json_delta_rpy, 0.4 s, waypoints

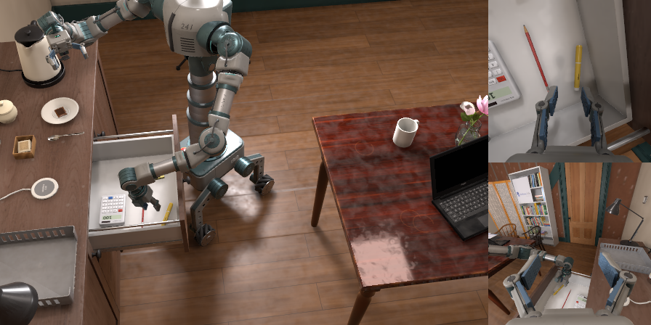R 510 -71 623, 27 96 -7, 96 -27 -3, 96. L 516 256 108, -24 6 -97, -51 84 18, 42. Base. Camera 1107 1315 1834, -45 -43 -78, -70 71 1

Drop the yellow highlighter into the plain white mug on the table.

{"right": {"position": {"x": 0.1, "y": 0.4, "z": -0.1}}, "left": {"position": {"x": -21.0, "y": 31.8, "z": -88.6}, "rotation": {"roll": -0.4, "pitch": -0.3, "yaw": 0.5}, "grip": 0.40}, "base": {"forward": -0.1, "left": 0.1, "turn_left": 0.0}}
